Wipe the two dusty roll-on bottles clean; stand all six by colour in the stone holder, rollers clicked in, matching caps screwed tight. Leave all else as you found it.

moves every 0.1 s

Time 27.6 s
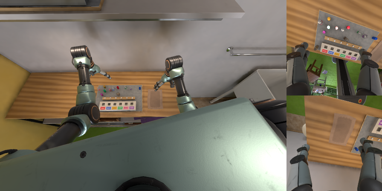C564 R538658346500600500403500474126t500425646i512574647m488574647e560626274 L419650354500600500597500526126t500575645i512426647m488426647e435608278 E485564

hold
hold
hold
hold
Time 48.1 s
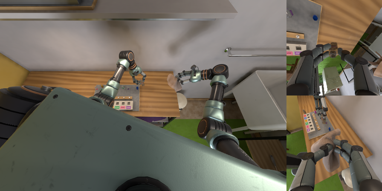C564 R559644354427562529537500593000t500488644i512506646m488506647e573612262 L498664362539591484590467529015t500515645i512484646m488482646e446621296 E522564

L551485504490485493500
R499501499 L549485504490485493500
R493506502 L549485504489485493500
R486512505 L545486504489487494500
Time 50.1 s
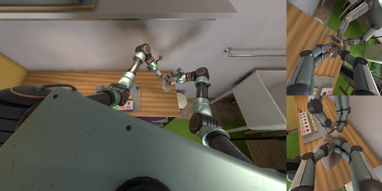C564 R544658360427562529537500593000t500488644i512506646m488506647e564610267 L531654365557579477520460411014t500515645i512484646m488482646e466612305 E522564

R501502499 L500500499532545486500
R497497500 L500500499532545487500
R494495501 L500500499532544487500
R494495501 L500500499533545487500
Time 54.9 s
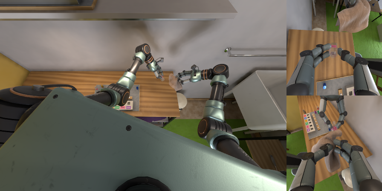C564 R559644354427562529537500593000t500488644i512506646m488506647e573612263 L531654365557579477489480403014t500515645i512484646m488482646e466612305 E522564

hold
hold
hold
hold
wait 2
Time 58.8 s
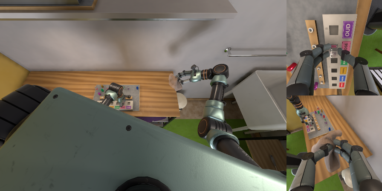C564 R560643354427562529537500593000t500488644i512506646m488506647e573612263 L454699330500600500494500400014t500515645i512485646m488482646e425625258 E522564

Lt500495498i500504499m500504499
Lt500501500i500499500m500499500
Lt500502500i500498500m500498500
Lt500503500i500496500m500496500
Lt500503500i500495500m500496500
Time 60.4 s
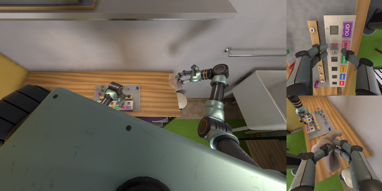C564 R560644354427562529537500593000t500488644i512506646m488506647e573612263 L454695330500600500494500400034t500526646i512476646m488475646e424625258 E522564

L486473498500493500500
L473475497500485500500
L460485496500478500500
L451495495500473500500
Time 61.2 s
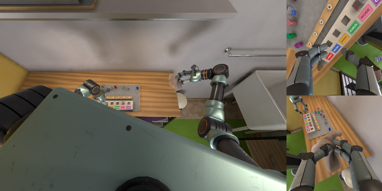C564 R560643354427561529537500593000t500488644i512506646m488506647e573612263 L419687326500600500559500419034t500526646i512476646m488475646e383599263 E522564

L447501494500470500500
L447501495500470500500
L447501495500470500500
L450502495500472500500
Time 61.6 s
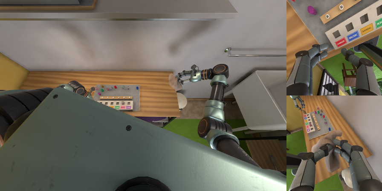C564 R560643354427562529537500593000t500488644i512506646m488506647e573612263 L399687324500600500585500447034t500526646i512476646m488475646e371575274 E522564

L463510497501479500500
L477517498501487500500
L491514497
L497505498500499500500
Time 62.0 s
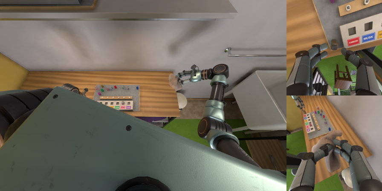C564 R560643354427562529537500593000t500488644i512506646m488506647e573612263 L387692324501600500594500467034t500526646i512476646m488475646e370575273 E522564

L500501499
hold
hold
hold
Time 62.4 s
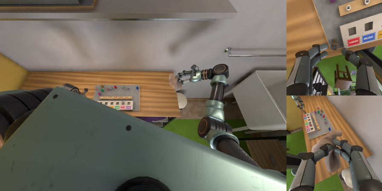C564 R560644354427562529537500593000t500488644i512506646m488506647e573612263 L387692323500600500594500467034t500526646i512476646m488475646e370575272 E522564

hold
hold
hold
hold
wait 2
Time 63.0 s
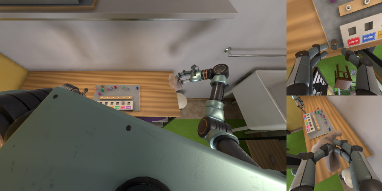C564 R560643354427562529537500593000t500488644i512506646m488506647e573612263 L387692323500600500594500467034t500526646i512476646m488475646e370575272 E522564

L500502499
L500511499500498501500
L500520499500496501500
L501522499
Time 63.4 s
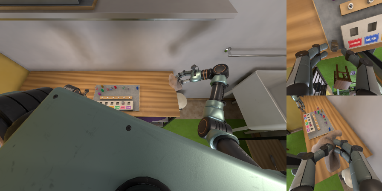C564 R560644354427562529537500593000t500488644i512506646m488506647e573612263 L387696323500600500595500470034t500526646i512476646m488475646e373583268 E522564

L501519499
L501513499
hold
L500501500
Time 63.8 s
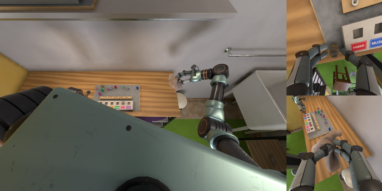C564 R560643354427562529537500593000t500488644i512506646m488506647e573612263 L387702323500600500595500470034t500526646i512476646m488475646e377590265 E522564

hold
Lt500496500i500503500m500504500
Lt500495500i500504500
Lt500495500m500505500
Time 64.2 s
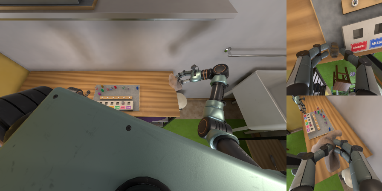C564 R560643354427562529537500593000t500488644i512506646m488506647e573612263 L387701324500600500595500470028t500523646i512478646m488478646e377590265 E522564

Lt500495500i500504500m500505500
Lt500495500i500504500m500505500
Lt500495500m500505500
Lt500495500i500504500m500505500
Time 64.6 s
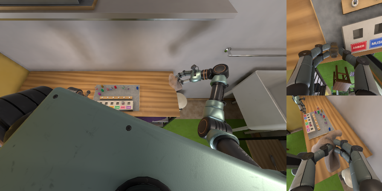C564 R560643354427562529537500593000t500488644i512506646m488506647e573612263 L387701324500600500595500470019t500518646i512482646m488482647e377590265 E522564

Lt500500499i500504501m500499500
Lt500501500m500499500
Lt500498499i500499500m500502499
Lt500489497i500504498m500508498
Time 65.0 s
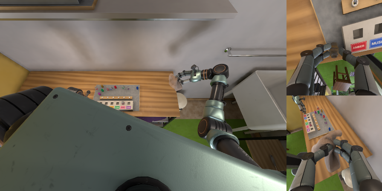C564 R560643354427562529537500593000t500488644i512506646m488506647e573612263 L387701324500600500595500470019t500519646i512484647m488482647e377590265 E522564

Lt500484494i500507496m500512496
Lt500484494i500510496m500512496
Li500511496m500514495
hold
hold
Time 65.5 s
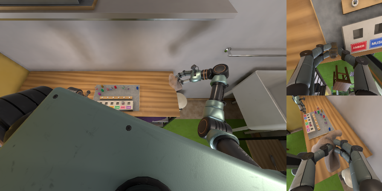C564 R560643354427562529537500593000t500488644i512506646m488506647e573612263 L387701324500600500595500470015t500515645i512485646m488483647e377590265 E522564

L500487499500500502500
L501474500499500504500
L506466501498499505500
L511462502498498504500
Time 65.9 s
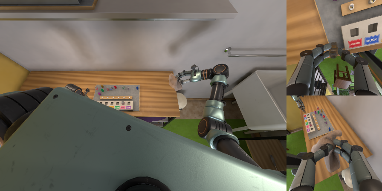C564 R560643354427562529537500593000t500488644i512506646m488506647e573612263 L388694324496600499595504470015t500515645i512485646m488483647e372579271 E522564

L523467505498496501500t500485494m500514495
L538478509497493497500t500483492i500512495m500516494
L547484513497490495500t500481491i500514494m500518493
L549488513498490494500t500480491i500515494
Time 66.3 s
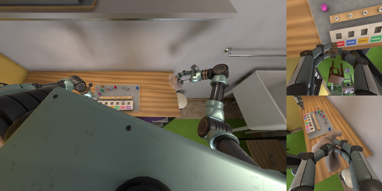C564 R560644354427562529537500593000t500488644i512506646m488506647e573612263 L399682327496600495597503478014t500515645i512485646m488483647e371574277 E522564

L550490513498490493500
L551491514498490493500
L551490515497490493500
L550490514497491494500
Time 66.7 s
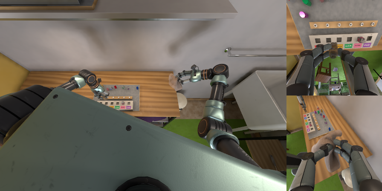C564 R560643354427562529537500593000t500488644i512506646m488506647e573612263 L424676334508599492599491495014t500515645i512485646m488483647e381594274 E522564

L549491514497491494500
L550491514497490493500
L550490514496490493500
L549490513496491494500
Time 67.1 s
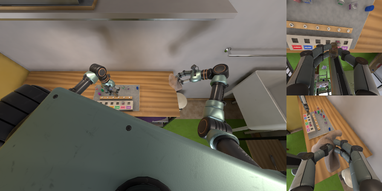C564 R560643354427562529537500593000t500488644i512506646m488506647e573612263 L446672340519597488598482510014t500515645i512485646m488483647e398611277 E522564

L550490513496491494500
L549491514496491494500
L550490514496490494500
L549490513495490495500
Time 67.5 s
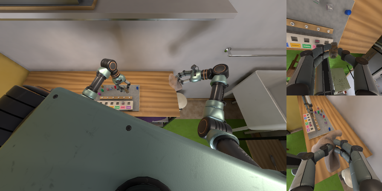C564 R560644354427562529537500593000t500488644i512506646m488506647e573612263 L467667347529595485594475524014t500515645i512485646m488483647e418621283 E522564

L550490514495491494500
L549491514495491494500
L550490514495491494500
L550490514494491494500
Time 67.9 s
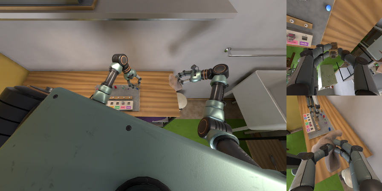C564 R559644354427562529537500593000t500488644i512506646m488506647e573612263 L489663353539590482587470539014t500515645i512485646m488483647e437623290 E522564

L549490514494491495500t500481491m500519492
L549490513494491495500
L549490513494492494500
L548491513494492494500
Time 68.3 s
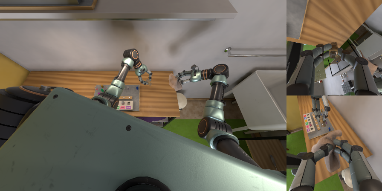C564 R559644354427562529537500593000t500488644i512506646m488506647e573612263 L510658359548585479579468552014t500515645i512485646m488483647e453619297 E522564

R495504500 L543491512494492495500
R488510503 L534493509495494497500
R482515506 L523495506497496498500
R479518508 L516497504498497498500
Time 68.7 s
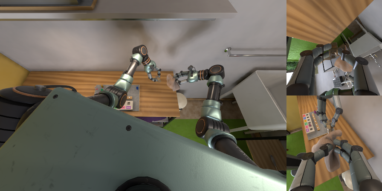C564 R555647355427561529537500593000t500488644i512506646m488506647e570612264 L526655363555581477572468561014t500515645i512485646m488483647e463614303 E522564

R477518508 L512498503498498498500
R477519508 L512498503499498498500
R479517507 L509498502499498499500
R483514505 Lt500480490m500517493
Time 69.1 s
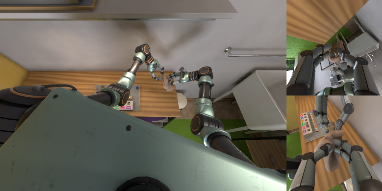C564 R546655359427561529537500593000t500488644i512506646m488506647e565611266 L531654365557579477570468564014t500515645i512485646m488483647e466612305 E522564

R491511502 L500500499508511496500
R498508499 L499500499522529491500
R501504499 L500500499530541488500
R498499500 L501500498532544487500
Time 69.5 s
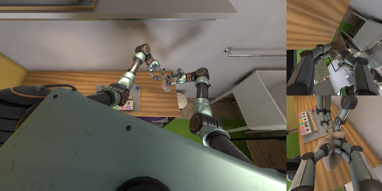C564 R544658360427562529537500593000t500488644i512506646m488506647e564611267 L531654365557579477582449526014t500515645i512485646m488483647e466612305 E522564

R495495501 L501500499532545487500
R494494501 L500500499532545487500
R496497500 L500500499533545487500
R500502499 L500501498532544487500
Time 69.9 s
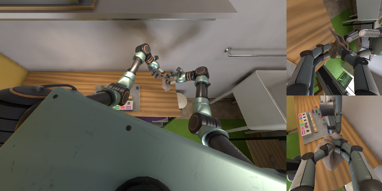C564 R543656360427562529537500593000t500488644i512506646m488506647e563611267 L531654365557579477567439457014t500515645i512485646m488483647e466612305 E522564

R503505498 L500501498532545487500
R504506498 L500500498532545487500
L500500499532544487500
R498499499 L500500499533545487500
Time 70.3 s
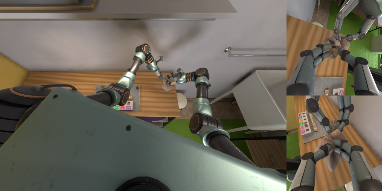C564 R544658360427561529537500593000t500488644i512506646m488506647e564610267 L531654365557579477502471404014t500515645i512485646m488483646e466612305 E522564

R495495500 L500500499533546486500
R494494501 L499500498532545487500
R497497500 L499501499533545487500
R501502499 L500501498532544487500
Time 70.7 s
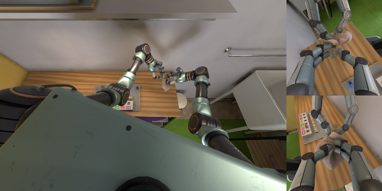C564 R542656360427562529537500593000t500488644i512506646m488506647e563611267 L531654365557579478440521423014t500515645i512485646m488483646e466612305 E522564

R504506498 L500501498532545487500
R505507498 L500501498532545487500
R502504498 L500500499533545487500
R498499500 L500500499532544487500
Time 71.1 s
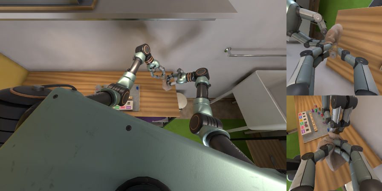C564 R544658360427561529537500593000t500488644i512506646m488506647e564611267 L531654365557579477418557492014t500515645i512485646m488483646e466612305 E522564

R494495501 L500500499532544487500
R494494501 L500500499533545487500
L500500499533545487500
R500502499 L501501498533546487500
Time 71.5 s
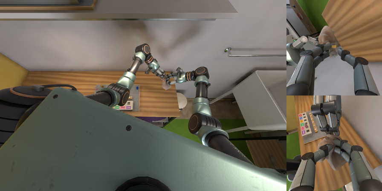C564 R543656360427562529537500593000t500488644i512506646m488506647e563611267 L531654365557579478449555566014t500515645i512485646m488483646e466612305 E522564

R503505499 L501501497532545487500
R504507498 L501500497531544487500
R501504499 L501500498520528492500
R497499500 L501500499501501499500
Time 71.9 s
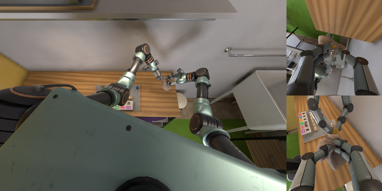C564 R544658360427562529537500593000t500488644i512506646m488506647e564611267 L531654365557579477502526596014t500515645i512485646m488483647e466612305 E522564

R494495501 L500500499484478506500
R493494501 L500500498473463510500
R495497500 L501500498468456512500
R499502499 L502500498467454513500
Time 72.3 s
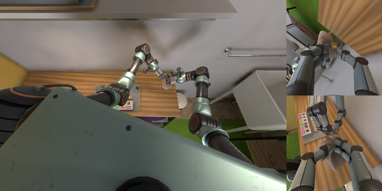C564 R543656360427562529537500593000t500488644i512506646m488506647e563611267 L531654365557579477467547582014t500515645i512485646m488483646e466612305 E522564

R501506498 L502500499467455513500
R503507497 L501501499467454513500
L500500499467454513500
R498499499 L500500499467454513500
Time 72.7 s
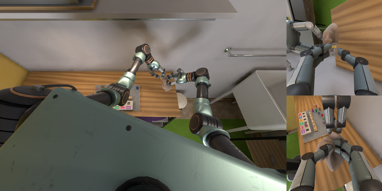C564 R544658360427561529537500593000t500488644i512506646m488506647e564611267 L531654365557579477420559505014t500515645i512485646m488483646e466612305 E522564

R495495501 L500500499468455512500
R494494501 L500500499467455513500
R496498500 L500500499468456512500
R500503498 L500500499468455513500
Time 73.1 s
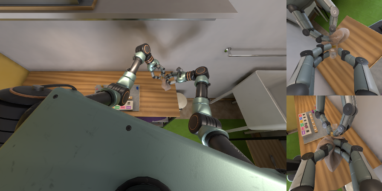C564 R543656360427562529537500593000t500488644i512506646m488506647e563611267 L531654365557579477429533439014t500515645i512485646m488483646e466612305 E522564

R503506497 L500501499467454513500
R505507497 L501500499468455512500
R507502496 L500500499475466509500
R510494495 L499500499488484505500
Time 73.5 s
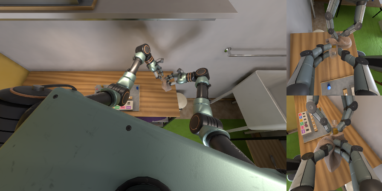C564 R545658359427561529537500593000t500488644i512506646m488506647e564611267 L531654365557579477485482403014t500515645i512485646m488483646e466612305 E522564

R509492495 L499500499
hold
R501499499
hold
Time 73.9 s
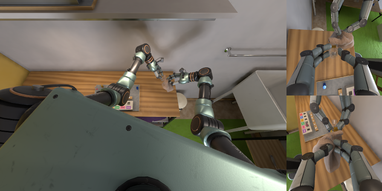C564 R547656358427562529537500593000t500488644i512506646m488506647e565611266 L531654365557579477489480403014t500515645i512485646m488483646e466612305 E522564

hold
hold
R510491495
R520481491
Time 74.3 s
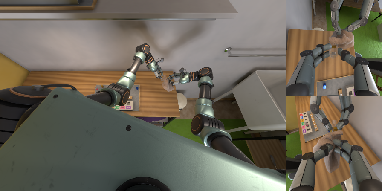C564 R547655358427561529537500593000t500488644i512506646m488506647e566611265 L531654365557579477489480403014t500515645i512485646m488483646e467612305 E522564

R524477489
R522478489
R517483491
R511489494
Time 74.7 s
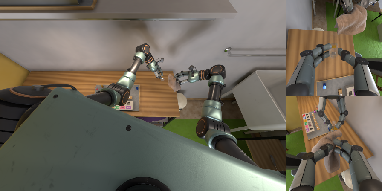C564 R558645354427562529537500593000t500488644i512506646m488506647e572612263 L531654365557579477489480403014t500515645i512485646m488483646e466612305 E522564

R505494497
hold
hold
hold
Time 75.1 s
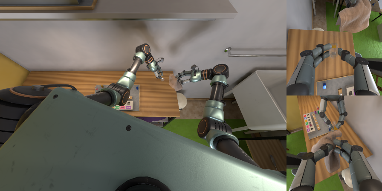C564 R559643354427562529537500593000t500488644i512506646m488506647e573612262 L531654365557579477489480403014t500515645i512485646m488483646e466612305 E522564

hold
hold
hold
hold
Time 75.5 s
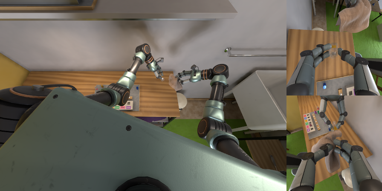C564 R559643354427562529537500593000t500488644i512506646m488506647e573612263 L531654365557579477489480403014t500515645i512485646m488483646e466612305 E522564

hold
hold
hold
hold
hold
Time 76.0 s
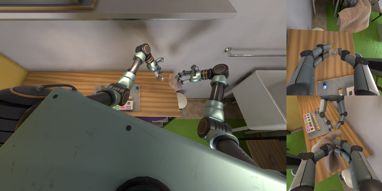C564 R559643354427562529537500593000t500488644i512506646m488506647e573612263 L531654365557579477489480403014t500515645i512485646m488483646e466612305 E522564

B500500502
B500500511
B500500524
B500500537
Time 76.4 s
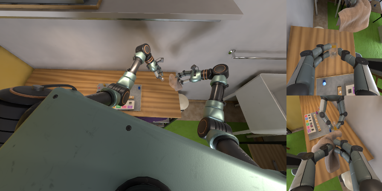C564 R559643354427561529537500593000t500488644i512506646m488506647e573612262 L531654365557579477489480403014t500515645i512485646m488483646e467612306 E522564

B500500549
B500500559
L499501499 B500500567
B500500573
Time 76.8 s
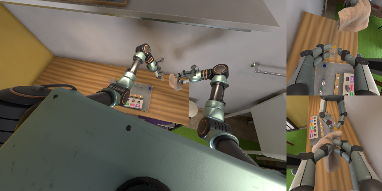C564 R559643354427561529537500593000t500488644i512506646m488505647e574612260 L531654365557579477489480403014t500515645i512485646m488483646e469612306 E522564

B500500575
B500500576
B500500574
B500500570
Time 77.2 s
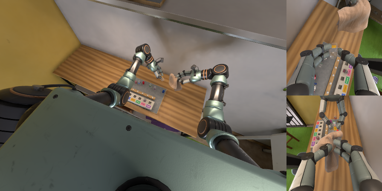C564 R559643354427562529537500593000t500488644i512505646m488505646e574612260 L531654365557579477489480403014t500515645i512485646m488483646e469612306 E522564

B500500563
B500500555
B500500544
B500500532
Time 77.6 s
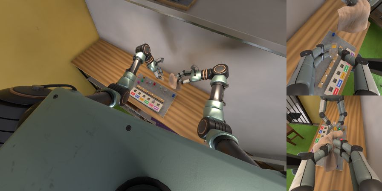C564 R559643354427562529537500593000t500488644i512505646m488504646e573612262 L531654365557579477489480403014t500515645i512485646m488483646e467612305 E522564

B500500518
hold
hold
hold
